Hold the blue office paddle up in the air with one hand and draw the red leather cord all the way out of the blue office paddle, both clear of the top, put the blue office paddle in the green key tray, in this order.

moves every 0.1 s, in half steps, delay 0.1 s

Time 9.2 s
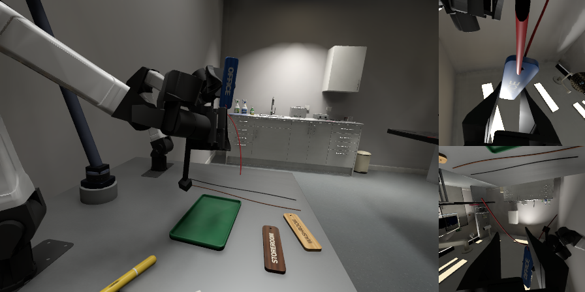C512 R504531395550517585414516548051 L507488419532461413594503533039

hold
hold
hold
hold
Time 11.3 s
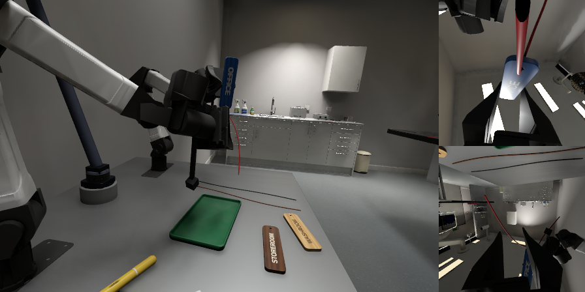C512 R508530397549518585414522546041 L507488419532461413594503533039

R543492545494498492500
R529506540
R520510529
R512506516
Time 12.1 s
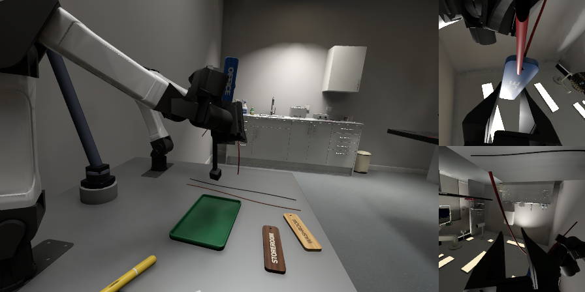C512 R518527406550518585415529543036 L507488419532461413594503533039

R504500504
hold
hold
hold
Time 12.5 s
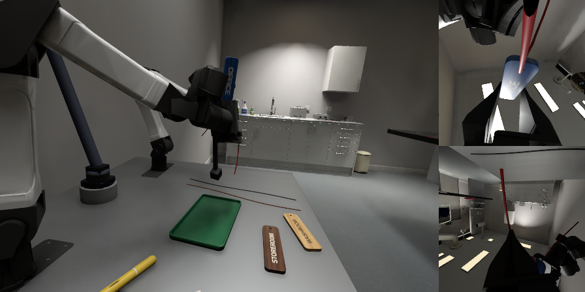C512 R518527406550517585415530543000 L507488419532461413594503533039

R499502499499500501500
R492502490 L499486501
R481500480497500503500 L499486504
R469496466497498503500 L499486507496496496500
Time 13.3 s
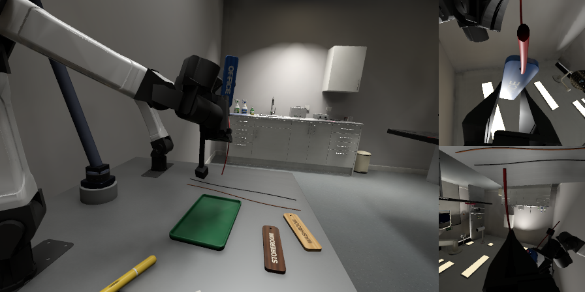C512 R511525397549523584414527542000 L507487420533460414594503535039

R435486422481500526500 L498496520499496499500
R435476422483500525500 L499500518499496499500
R437468424483498522500 L498500517500496497500
R435464422483498522500 L495498517500496497500
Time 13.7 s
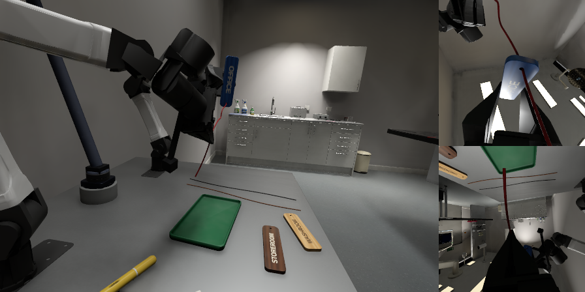C512 R497524381542544580409514540000 L508487423536460416592503538039

R435464422484500523500 L495496517500496497500
R435468425484500523500 L497496516500496497500
R439472431486498522500 L498496514499496499500
R446474440487498518500 L496498513
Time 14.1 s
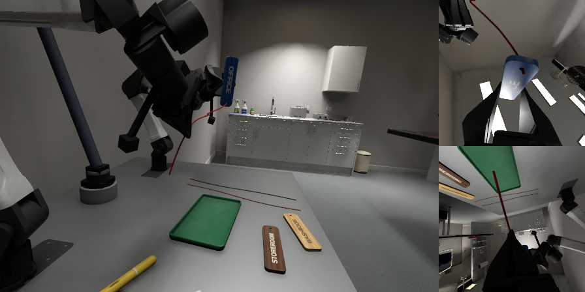C512 R485519366533560573408504539000 L508487426538460416591502541039

R461482457489500515500
R475488472493500510500 L496498507
R489494485497500506500 L495498506500498497500
R498496493 L494498503
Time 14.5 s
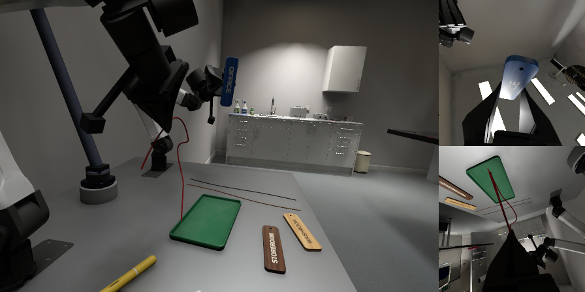C512 R477516358527567569408498538000 L508487428539460417591503541039

hold
hold
hold
hold
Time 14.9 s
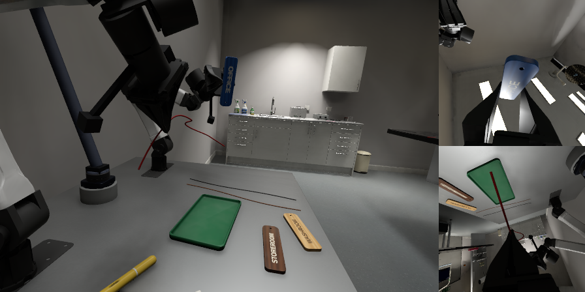C512 R477516357527567569408497538000 L507487428539460417591502541039

hold
hold
hold
hold
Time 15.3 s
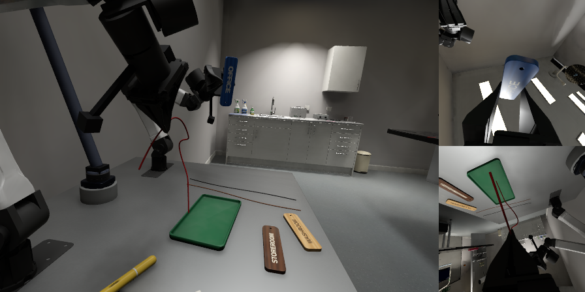C512 R477516357527567569408497538000 L507487428539460417591502541039

hold
hold
hold
hold
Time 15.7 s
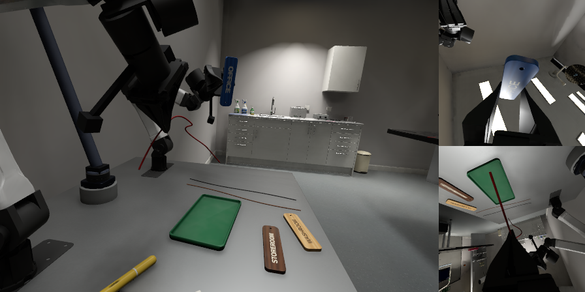C512 R477516357527567569408497538000 L507487428539460417591502541039

hold
hold
hold
hold
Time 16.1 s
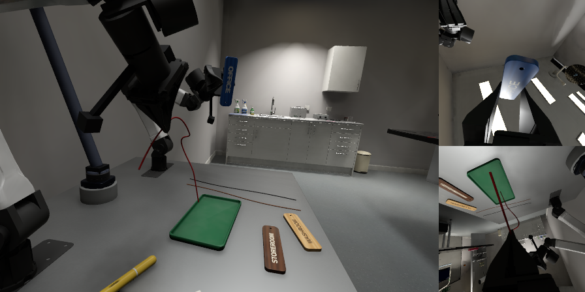C512 R477516357527567569408497538000 L507487428539460417591502541039

hold
hold
hold
hold
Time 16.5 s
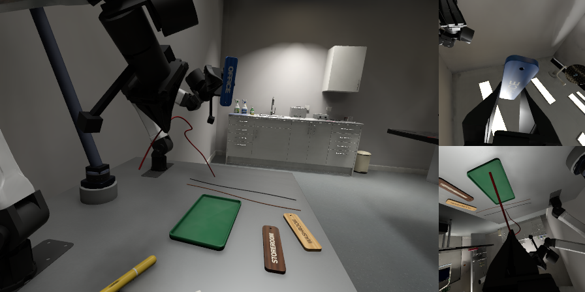C512 R477516357527567569408497538000 L507487428539460417591502541039

hold
hold
hold
hold
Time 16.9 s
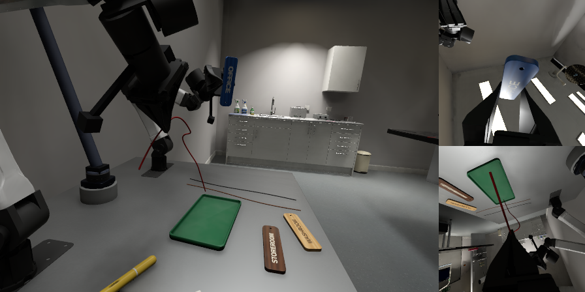C512 R477516357527567569408497538000 L507487428539460417591502541039

hold
hold
hold
hold
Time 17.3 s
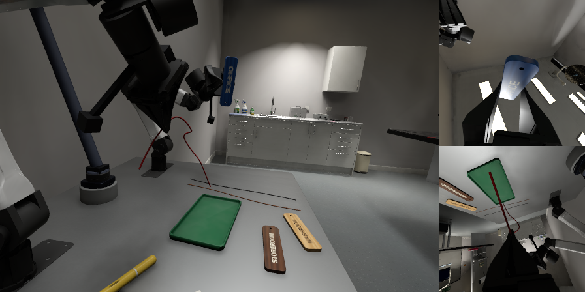C512 R477516357527567569408497538000 L507487428539460417591502541039

hold
hold
hold
hold
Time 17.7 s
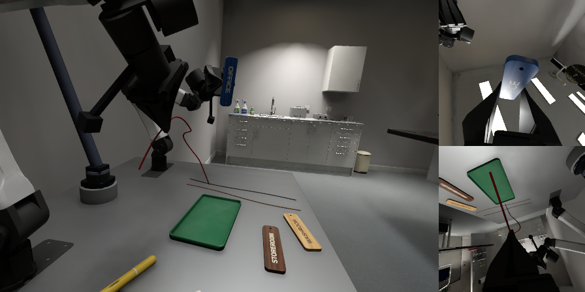C512 R477516357527567569408497538000 L507487428539460417591502541039

hold
hold
hold
hold
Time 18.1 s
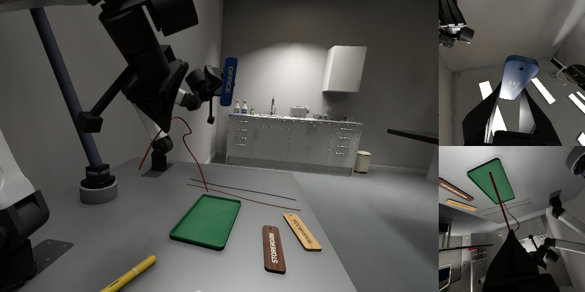C512 R477516357527567569408497538000 L507487428539460417591502541039

hold
hold
hold
hold
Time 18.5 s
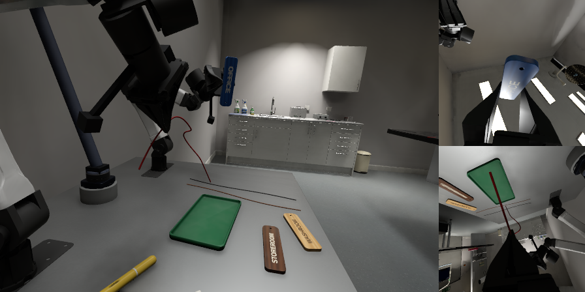C512 R477516357527567569408497538000 L507487428539460417591502541039

hold
hold
hold
hold
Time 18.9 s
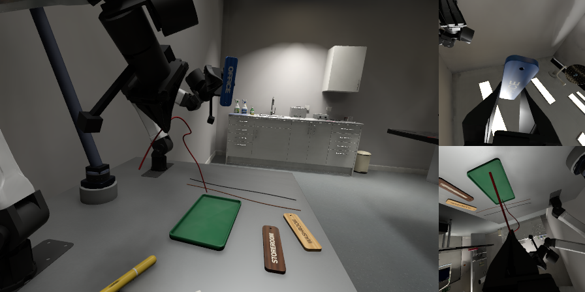C512 R477516357527567569408497538000 L507487428539460417591502541039

hold
hold
hold
hold
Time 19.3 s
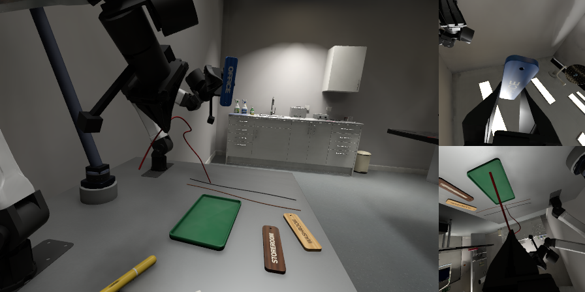C512 R477516357527567569408497538000 L507487428539460417591502541039

hold
hold
hold
hold
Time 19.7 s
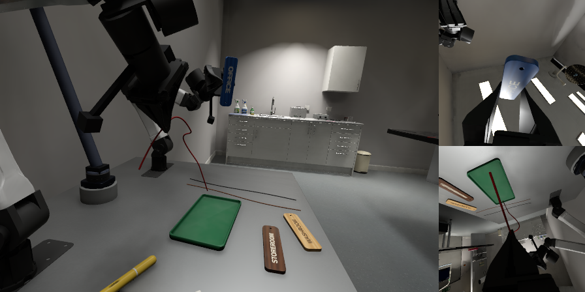C512 R477516357527567569408497538000 L507487428539460417591502541039

hold
hold
hold
hold
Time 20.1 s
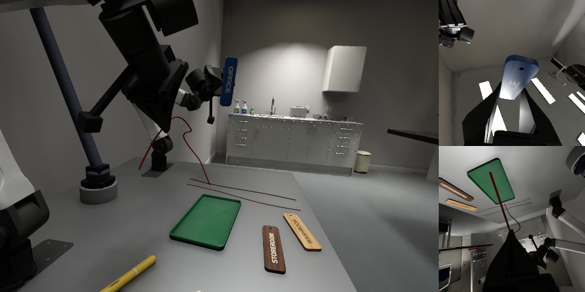C512 R477516357527567569408497538000 L507487428539460417591502541039

R492494509500496500500 L508506494503500503500
R478494521497490500500 L521514486506498505500
R458494540494482500500 L542526468513498509500
R441492557494476500500 L556536451519498512500
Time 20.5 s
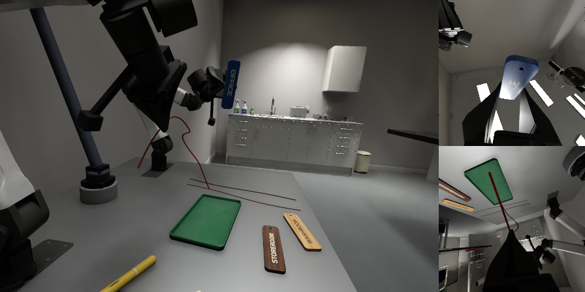C512 R476516359524568569407497536000 L509489427540463416591504542039

R428498564492472500500 L563548436525500514500
R426512557487472502500 L562558432530500514500
R438538538480476504500 L553568427533502514500
R457564512475484504500 L540574429536504514500
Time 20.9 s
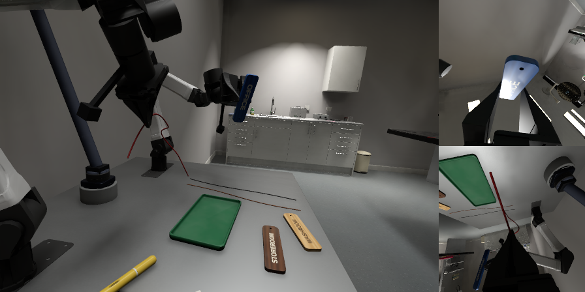C512 R462517372509573568401497516000 L522501414543484411590506542039

R472588486470492503500 L528578431539508511500
R484602470468496503500 L517578434539510508500
R491608462466498502500 L506576440537514507500
R495610463466500502500 L496576445537516507500
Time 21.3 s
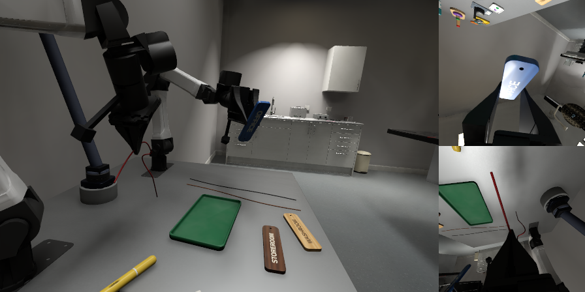C512 R457534369503585552401496511000 L526517401538511408592503538039

R492612461466498502500 L490574448537516504500
R492612458465498503500 L483572450538518502500
R492612458465498503500 L478570456537520501500
R494608462468498503500 L474566460534522501500
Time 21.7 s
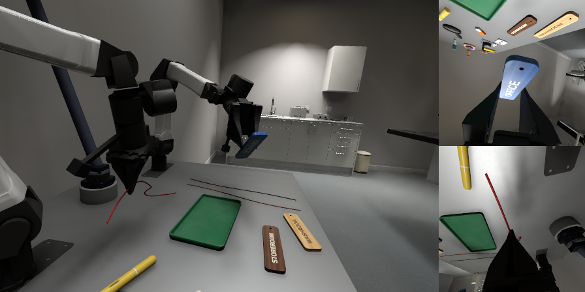C512 R456553363501594534401497511000 L523530393528533410596499529039

R491598468473498503500 L469564466534524501500
R492586474480500504500 L464562468535526500500
R494568483487500502500 L463560472534528498500
R494554489 L462558476531528498500
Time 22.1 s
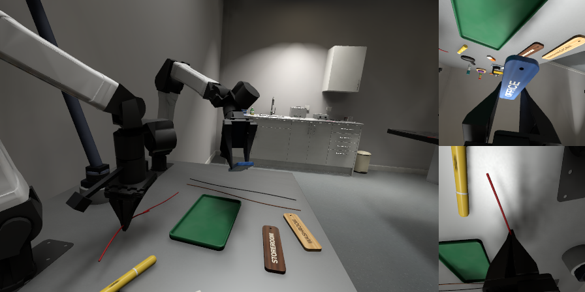C512 R455573356499599517401497511000 L516545386511556418599495510039

R495538493 L462554482530528500500
R497526494 L460548485530530500500
R498514496 L460544488528530499500
L461540489525526499500
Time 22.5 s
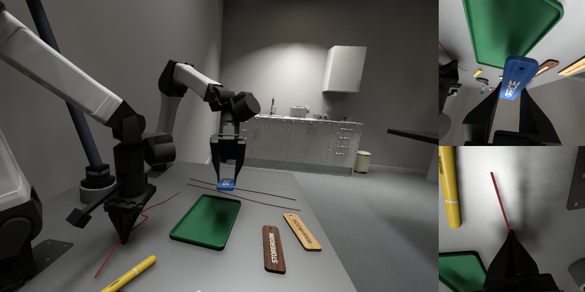C512 R454579356499599515401498511000 L508556383496572431599496490038

L471530490518520501500
L483520492511514499500
L493510493
hold
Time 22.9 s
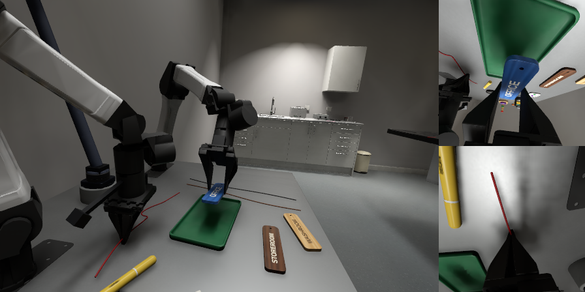C512 R454579356499599515401498511000 L503561382488579440598498478038

L501502496501502499500
hold
hold
R500500500500500500500
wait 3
R500500500500500500510 L500510494504502498500
R500500500500500500528 L495518493510504498500
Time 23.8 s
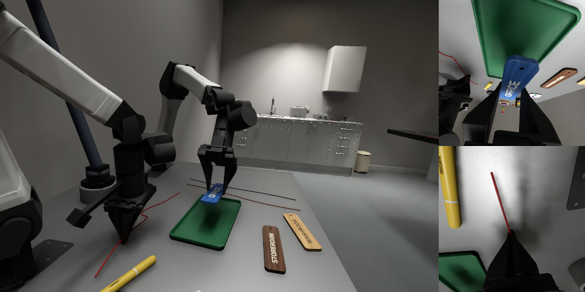C512 R454579356499599515401498511000 L502561382488579440597498478038

R503494497 L491532495514506499500
R518486495497500492510 L490544496517508499500
R518458492498502493500 L490552496516506501500
R516430488500506494500 L494554495511504499500
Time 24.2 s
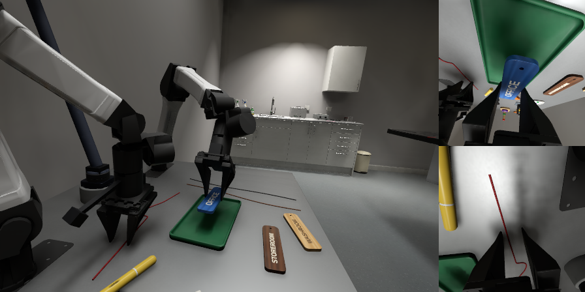C512 R453578355497599515401495511038 L501567382486584447597500475038

R520422475501516493500 L498548493
R522432458501526496500 L498544496
R521444444501536499500 L497538500
R522452437501540499503 L496530502
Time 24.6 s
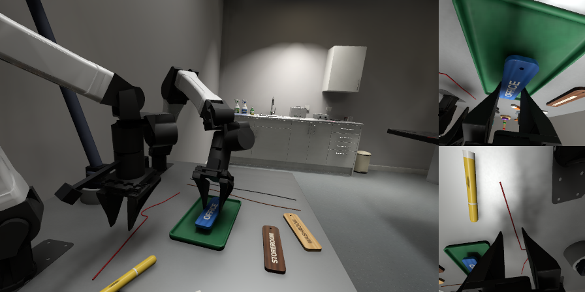C512 R456566350500599515402497521038 L500574381486586450596501474038

R524454435503542497500 L496520502
R525456434503540497500
R524456435503540497500
R520458440501538499500
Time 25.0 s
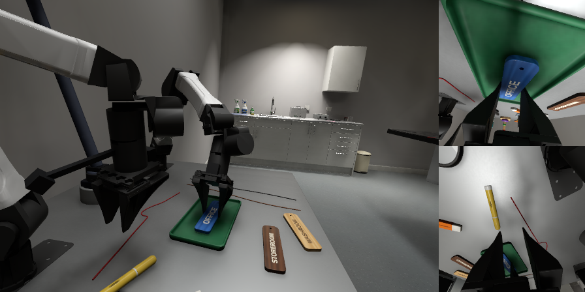C512 R459559339504599515410497544041 L500577381485586451596501474038

R515468454500530500500
R510478468501520501500
R505488483
hold
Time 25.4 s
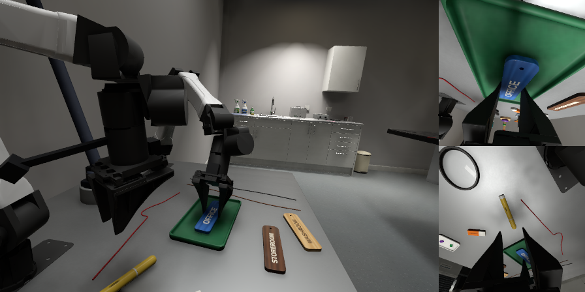C512 R463552328509599513424498565041 L500577381485586451596501474038

R503498500501502499500
hold
hold
L497504500501502501516
L497498500501502501517
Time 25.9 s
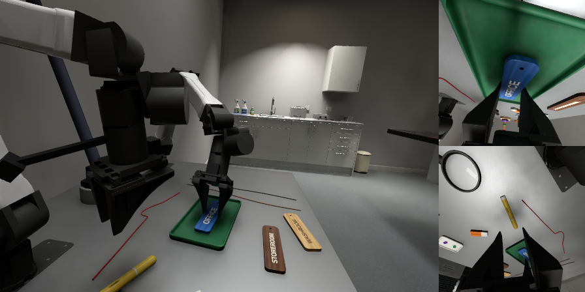C512 R463551327509599513425498566041 L500577381485586451596501474038

L497492500
L500486497500502500506
L499468499
L497446506
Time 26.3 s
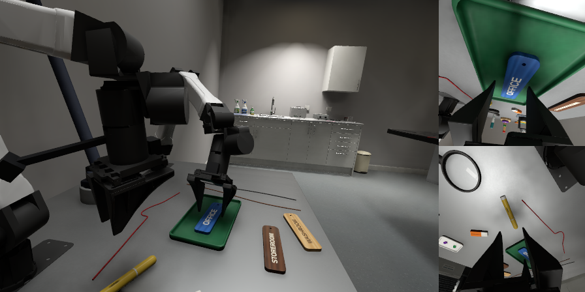C512 R463551327509599513425498566041 L500576382484586452596503474061

L493424526
L488410546
L485404564
L480414576497500497503
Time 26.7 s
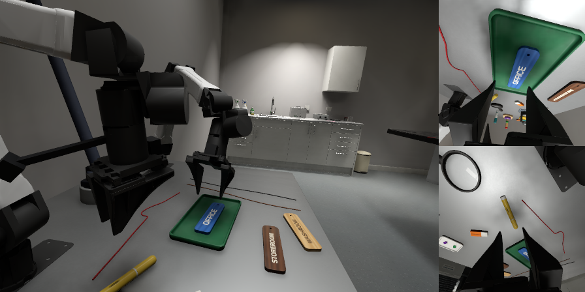C512 R463551327509599513425498566041 L498563388484586452596502473061

L479436570
L483460552
L487480529
hold
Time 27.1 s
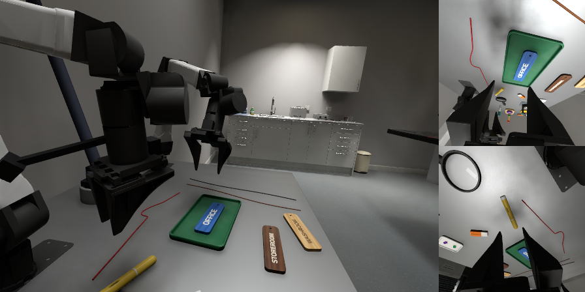C512 R463551327509599513425498566041 L495552399486586452596501473064

hold
hold
hold
hold
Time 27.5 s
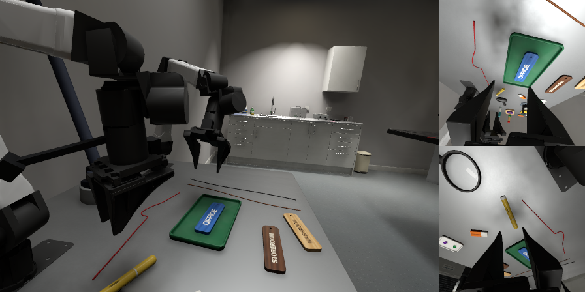C512 R463551327509599513425498566041 L495552400485587452596502473064

hold
hold
hold
hold
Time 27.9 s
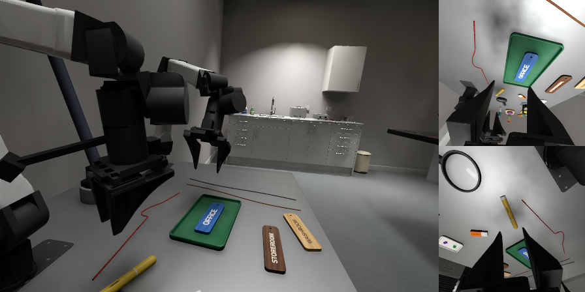C512 R463551327509599513425498566041 L495552400485587452596502473064

done
